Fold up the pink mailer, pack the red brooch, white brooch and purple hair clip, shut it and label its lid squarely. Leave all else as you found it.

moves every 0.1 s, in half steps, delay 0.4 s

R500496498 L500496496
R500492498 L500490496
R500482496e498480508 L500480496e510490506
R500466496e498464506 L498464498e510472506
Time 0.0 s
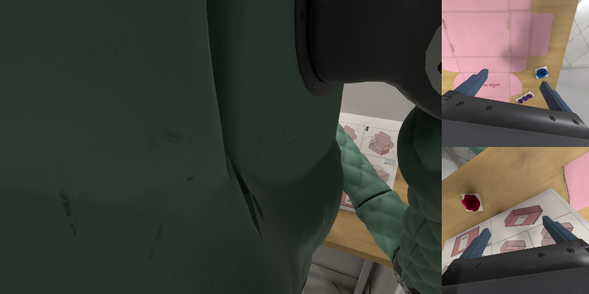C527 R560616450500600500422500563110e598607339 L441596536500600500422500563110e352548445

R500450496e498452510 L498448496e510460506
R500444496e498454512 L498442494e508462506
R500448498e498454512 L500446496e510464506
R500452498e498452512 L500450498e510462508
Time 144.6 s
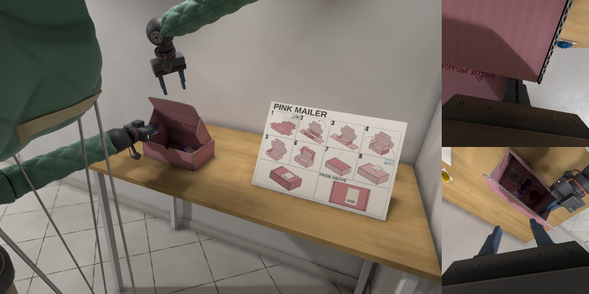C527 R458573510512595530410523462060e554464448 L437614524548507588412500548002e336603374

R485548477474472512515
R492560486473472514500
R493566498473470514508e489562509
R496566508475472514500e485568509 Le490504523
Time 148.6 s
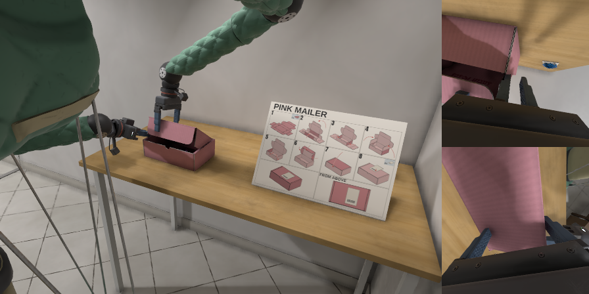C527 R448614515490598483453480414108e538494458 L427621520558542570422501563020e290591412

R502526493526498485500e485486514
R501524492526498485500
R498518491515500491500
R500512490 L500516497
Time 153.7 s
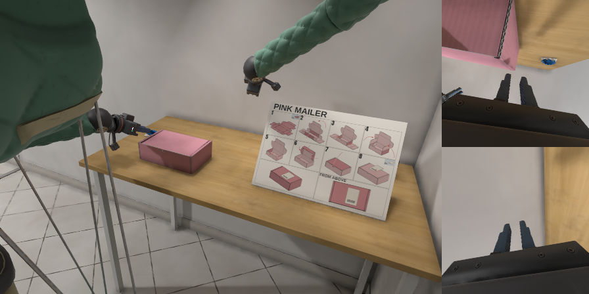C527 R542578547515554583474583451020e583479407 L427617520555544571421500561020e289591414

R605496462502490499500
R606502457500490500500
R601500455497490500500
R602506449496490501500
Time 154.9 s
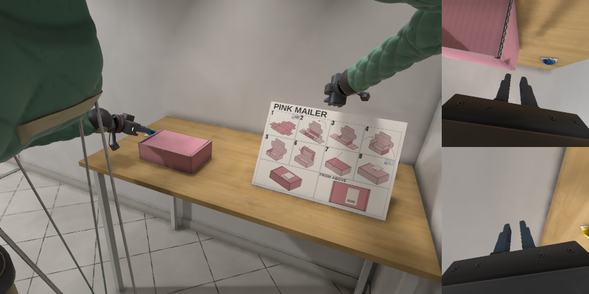C527 R609580524497551586487585449020e595489368 L427617520555544571421500561020e289591414

R574488416489490506500e501496482
R567488416491492505500e501496482
R537490446
R511492479498498501500
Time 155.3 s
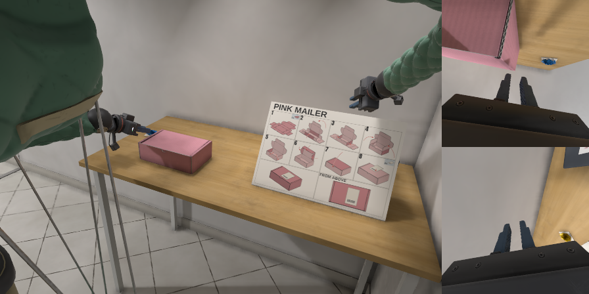C527 R628580509489557582488581442020e595488359 L427617520555544571421500561020e289591414

hold
hold
hold
hold
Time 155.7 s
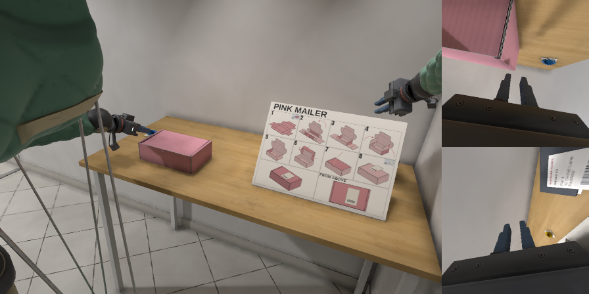C527 R642579494483561577489577437020e596487352 L427617520555544571421500561020e289591414

R496494498
R493492498
hold
hold
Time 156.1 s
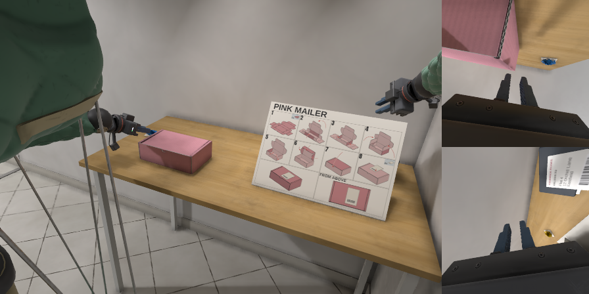C527 R642579494483561577489577437020e596487353 L427617520555544571421500561020e289591414

R496496501
hold
R498498501502500499503
R509506505511500501500
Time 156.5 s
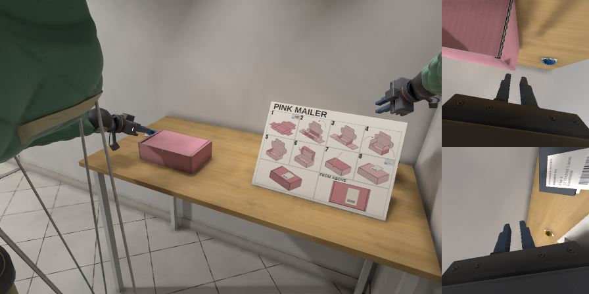C527 R641579494483561577489577437020e596486352 L427617520555544571421500561020e289591414

R519518511521502504500
R526528511525504503500
R526528511528506501500
R519526505530506502500
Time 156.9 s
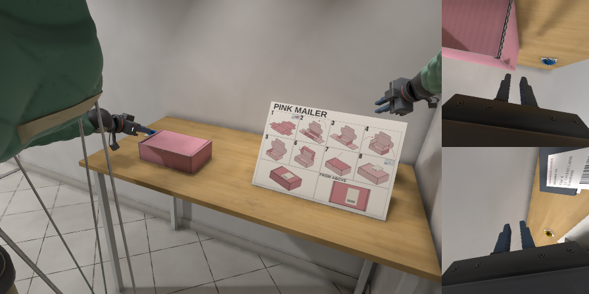C527 R641579494483561577489577437020e596487352 L427617520555544571421500561020e289591414

R514526499530506502500
R510522493530508502500
R503524490528508504500
R497526480528508504500
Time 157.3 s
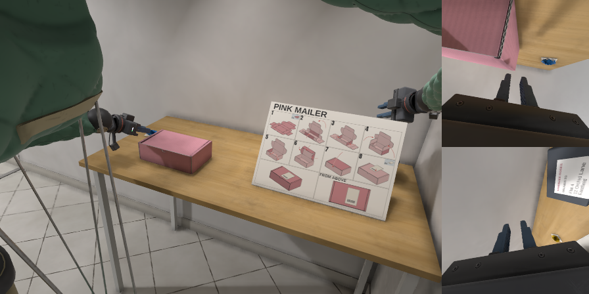C527 R646584497483547586486586450023e594499354 L427617520555544571421500561020e289591414

R492528473528508504500
R489534463526508505500
R487536457528508506500
R484538457528506506500
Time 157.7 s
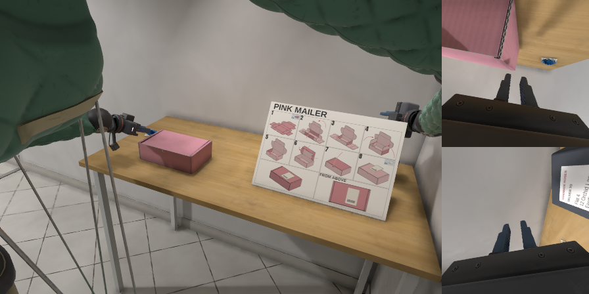C527 R649590496486528595482593469023e590514353 L427617520555544571421500561020e289591414

R480540460526504505500
R481538462520502503500
R482534466514502502500
R484530467510500500500e481530512
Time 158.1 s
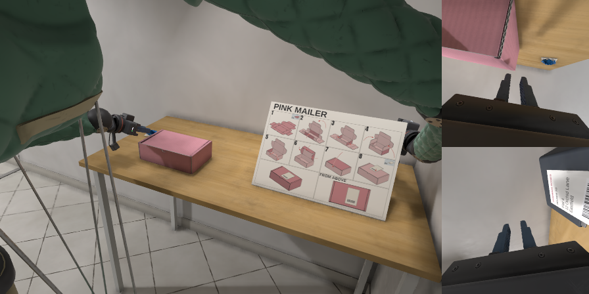C527 R648597489491509599477597489023e585526349 L427617520555544571421500561020e289591414

R482528466506500498500e489522509
R486524468502500496500
R485526471498500497500
R488522474496500495500
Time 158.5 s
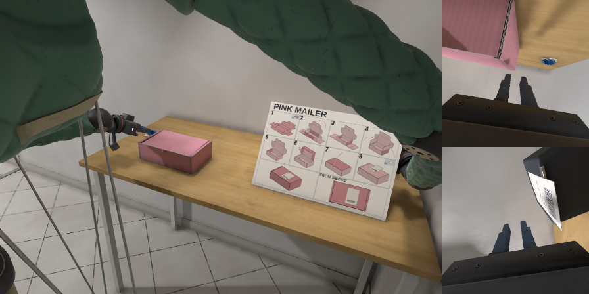C527 R645606481493495600474597503023e580537347 L427617520555544571421500561020e289591414

R490522477495500494500
R491524482492502493500
R493524488491502495500
R497524492488504494500
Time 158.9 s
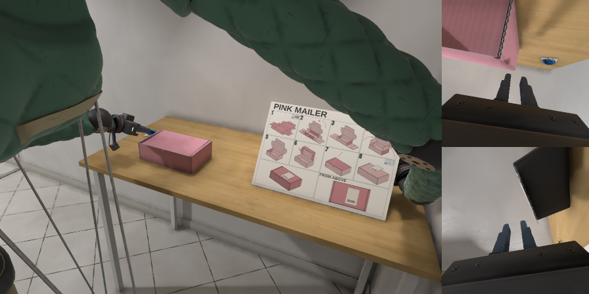C527 R642613475493493599476597505023e578540345 L427617520555544571421500561020e289591414

R500522497487504493500
hold
R499500498498502497500
hold
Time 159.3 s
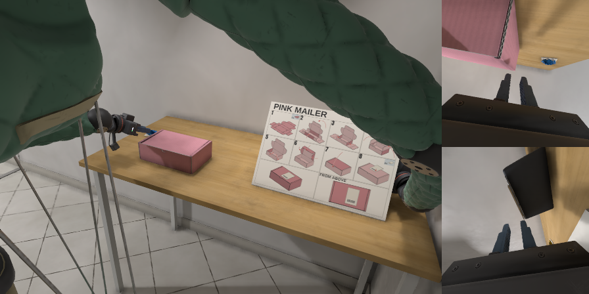C527 R641618471494498600480598501023e578540343 L427617520555544571421500561020e289591414

hold
R503496510496500498500
R509496521493502498493
R510496530492502496500
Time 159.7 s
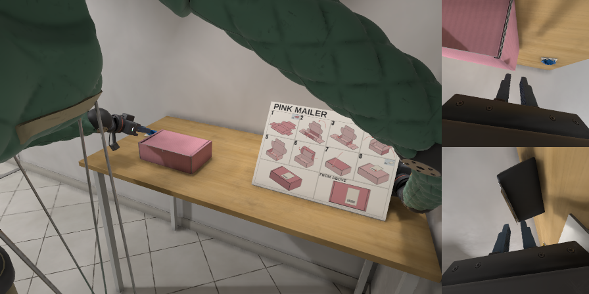C527 R642622471496504600483598495023e578540342 L427617520555544571421500561020e289591414

R508498524492502496500
R504496515
R501494504
hold
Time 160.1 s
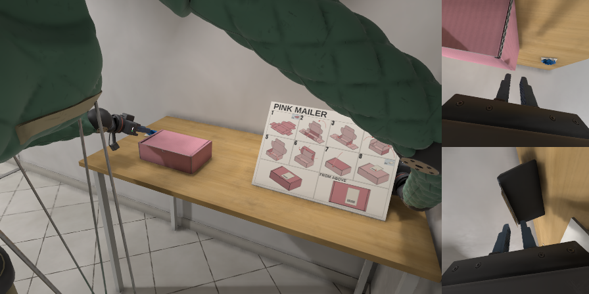C527 R643622473496506600484599493022e578540344 L427617520555544571421500561020e289591414

R496494498500502500484
R496496498
hold
hold
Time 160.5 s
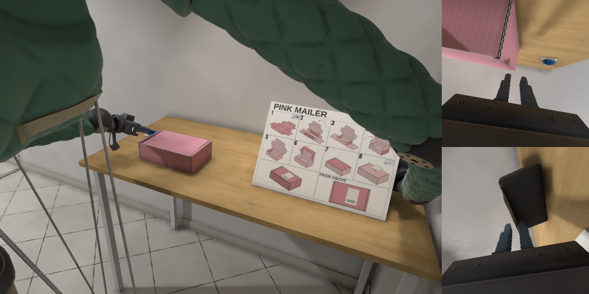C527 R644622477497510599486598490016e579539347 L427617520555544571421500561020e289591414

hold
hold
hold
hold
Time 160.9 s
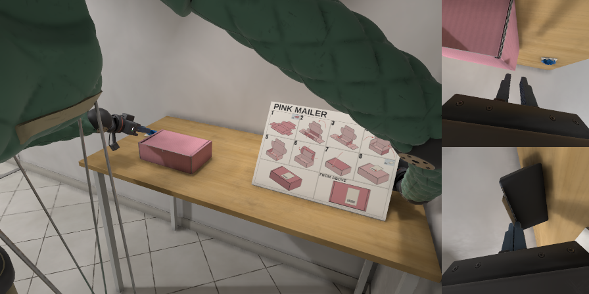C527 R644622477498510600486599490000e579539346 L427617520555544571421500561020e289591414

R497488500
R497474500
R499448506506500498500
R500436513513500497500
R499452508512500499500
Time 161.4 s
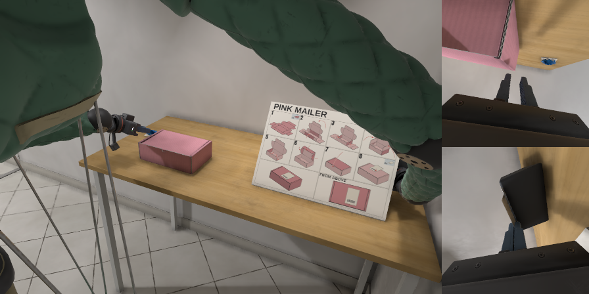C527 R644622477499509600486599491000e578540346 L427617520555544571421500561020e289591414

R497478502
hold
R497496500
hold
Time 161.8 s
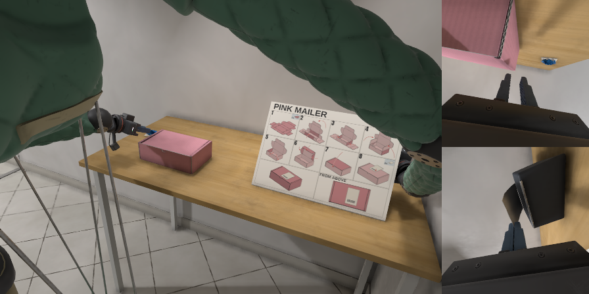C527 R645613478498504600487599496000e580537343 L427617520555544571421500561020e289591414

hold
R499482516494496499500
R503470533488492501500
R506458544486488501500
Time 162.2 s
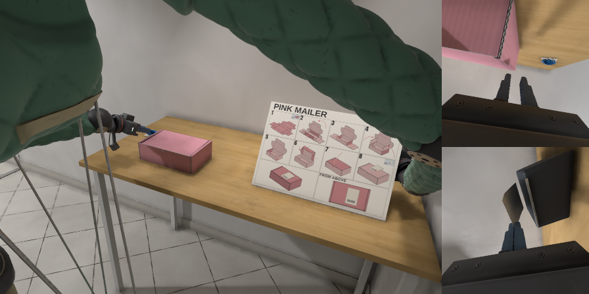C527 R645612479499503600487599497000e580537343 L427617520555544571421500561020e289591414

R500460540484486502500
R500454536484488502500e523452543
R499452531484488502500e522452541
R499446531481486502500
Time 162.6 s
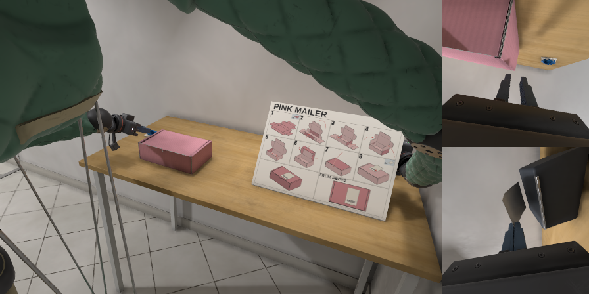C527 R645609483495508600486599491000e581534345 L427617520555544571421500561020e289591414

R492442532480486503500
R483434533477486503500
R472434529475484504500
R456430531477486503500
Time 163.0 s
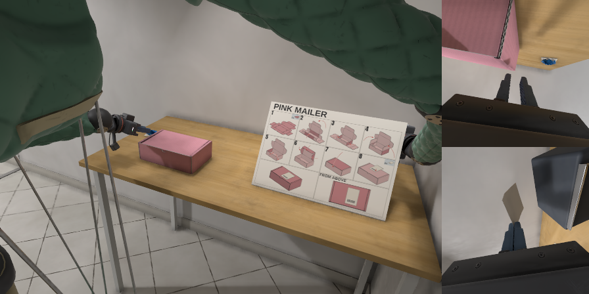C527 R646600491486519597486597479000e586524351 L427617520555544571421500561020e289591414

R436436534480488503500
R417444536487490503500
R406450539492494503500
R398458541497496502500e506476511
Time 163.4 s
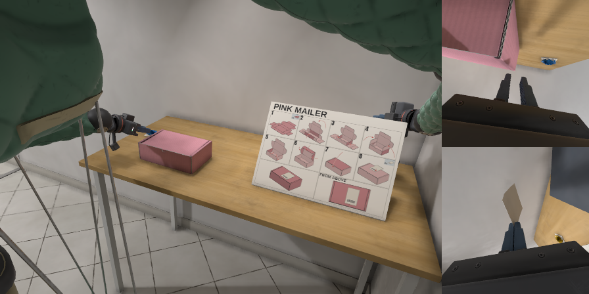C527 R642588497475534591487592462000e591511355 L427617520555544571421500561020e289591414

R396460542501498502500e503482510
R396460545504500499500
R391462546504502499500
R393464542504504499500
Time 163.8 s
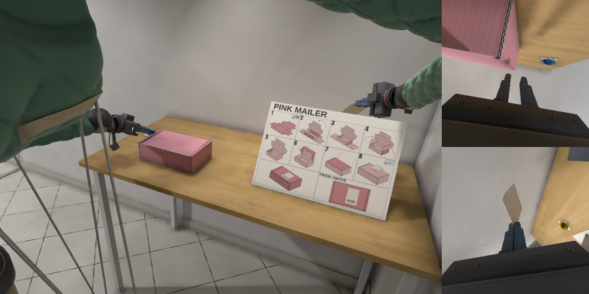C527 R625578505470541586487588454000e594500354 L427617520555544571421500561020e289591414

R395462538506506498500
R393462532505506496500
R391462528505508496500
R390462521508508497500
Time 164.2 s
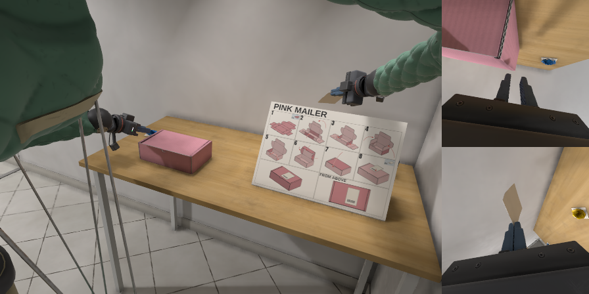C527 R604571514471539587487589456000e595496353 L427617520555544571421500561020e289590414

R387462514508508497500 L499496498501502502500
R388462505508510497500 L503488498499512511500
R387462501508510497500 L510480497496522521500
R388472492506510495500 L512480499494526525500
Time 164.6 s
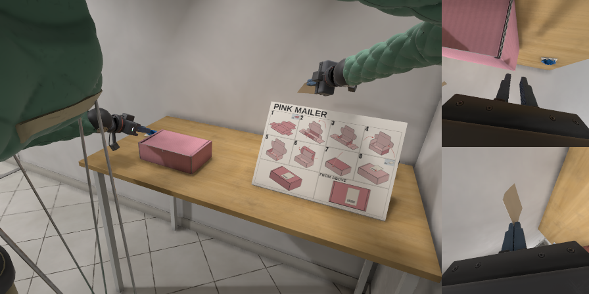C527 R582564521476537590487591460000e595495354 L427617520555544571421500561020e289590414

R386478487506510495500 L515482496492528526503
R387486478505510494500 L516480495494530528500
R391498476505510494500 L516480495494528528500
R391514476505510494500 L516480495494528528500
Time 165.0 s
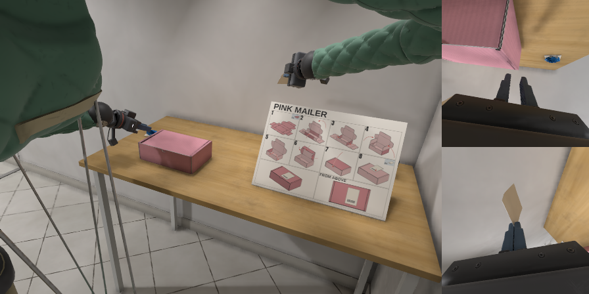C527 R560557522484532593486593466000e595496354 L429615520557550565428494569020e285586425

R388530475504510495500 L519480495492530529500
R396538479504510495500 L518482497492530529500
R396548479504512495500 L520482497494530528500
R399556480506512495500e469578552 L519484495494528528500
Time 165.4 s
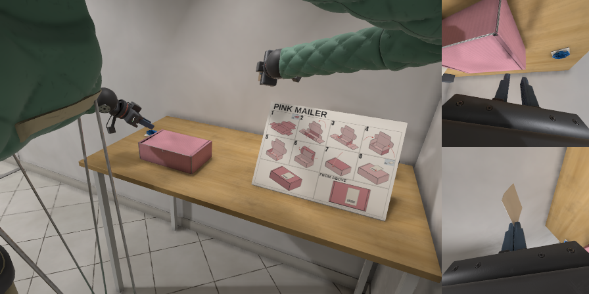C527 R537556518492530595488595470000e593501355 L432612519557564551444485582023e281576449

R403556481506510495500e465578552 L519484495492528526503
R404560480505510496500 L519484495492528526500
R406562479505510496500 L520484497494528528500
R407564478505510496500 L522486496494528528500
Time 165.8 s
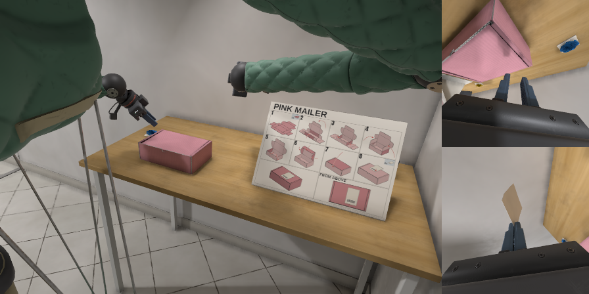C527 R516565513501527596489596473000e589514362 L437608519552577536466480592023e284567469

R410562478506512495500e443586544 L522488496494528528500
R410562478506512495500 L520490497494528528500
R405564477505510496500 L522490496494530528500
R409562477505510496500 L520490497494528528503
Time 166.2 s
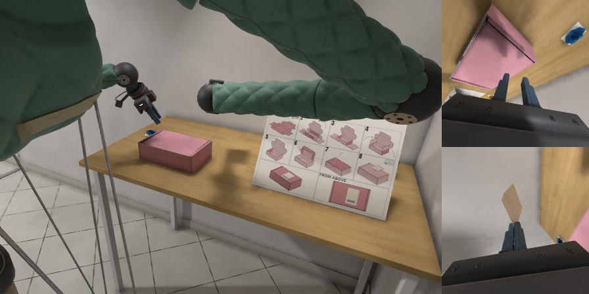C527 R496578509509523597490597477000e581531370 L441606518542588523489480597026e292562483

R411560475505512496500e426580534 L524490495492528526500
R409560474505512496500e422576532 L522492493494528528500
R416556476505510496500e422570527 L521492494495528526500
R425550477505508496500e429562519 L522492493495526526500
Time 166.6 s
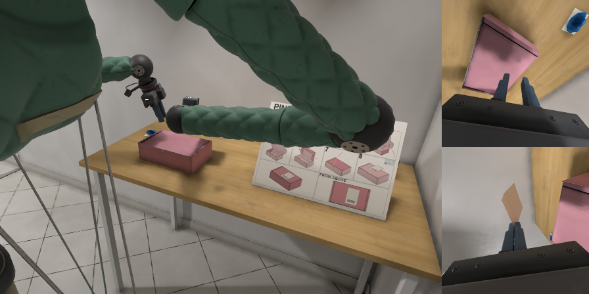C527 R478591505517520597491598482000e568550378 L446604518527596511513485598026e304558494

R437540480505508496500e438550517 L520496493494524525500
R463522488 L514496492495516516500
R488506494 L505496496
L500498497501502502500
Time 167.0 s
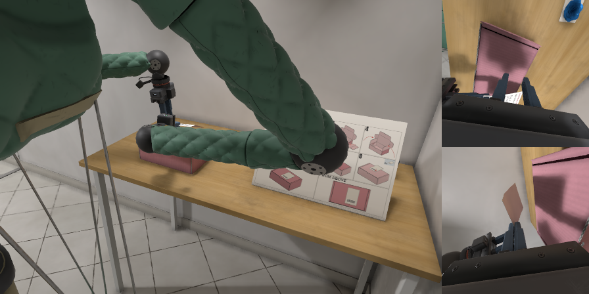C527 R460604500525515596493599486000e552566383 L450603517510599503535494594029e318555502

hold
hold
hold
hold
